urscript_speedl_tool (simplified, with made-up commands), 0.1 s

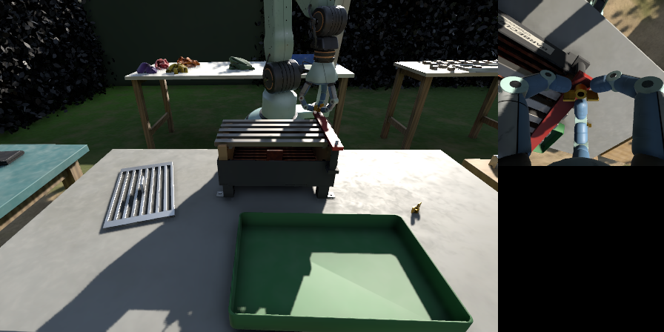R 219 262 805, 1 100 1, 100 -1 4, 27, tips 0 -22 133, 19 11 133, -19 11 133. Base. Camera 451, -1 50 87, 100 2 0

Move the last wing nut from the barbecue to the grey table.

speedl(in_tool([0.000, 0.000, 0.000, 0.00, 0.00, 0.00]), a=5)
rq_move(218)
set_thumb([0.000, 0.027, 0.001])
set_index([-0.023, -0.012, 0.001])
set_middle([0.023, -0.012, 0.001])
set_base([0.000, 0.000, 0.00])
